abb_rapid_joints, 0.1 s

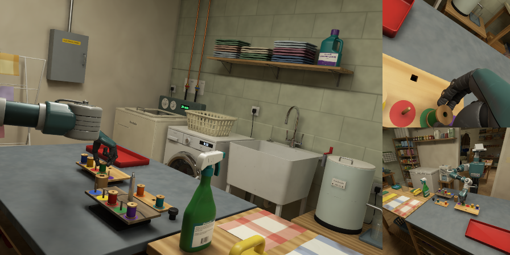R joints 87 20 -93 86 50 -81 86, 641 13 77, 1 1 -100, 97 -26 1, 21, tips 15 28 124, 24 64 125, 7 66 126, -10 43 57, -22 42 52. Torso joints 677. Base. Camera -45 -1072 454, 72 68 -15, 69 -71 15
MoveAbsJ [86.7,19.6,-92.9,86.1,49.6,-81.0,86.4], vmax, fine, tool0;
g_MoveTo 21.5;
Set_thumb [15.1,28.4,124.3];
Set_index [23.7,64.2,125.4];
Set_middle [6.8,65.6,125.7];
Set_ring [-10.4,42.8,56.6];
Set_little [-22.1,41.8,51.6];
Set_torso [677.5];
Set_base [0.0,0.0,0.0];

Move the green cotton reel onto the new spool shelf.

MoveAbsJ [86.1,19.5,-93.1,86.1,49.1,-80.7,86.7], vmax, fine, tool0;
g_MoveTo 6.0;
Set_thumb [15.2,34.7,123.0];
Set_index [23.3,62.0,124.9];
Set_middle [6.7,61.3,124.4];
Set_ring [-10.5,42.8,56.6];
Set_little [-21.7,41.8,51.5];
Set_base [0.1,0.0,0.0];
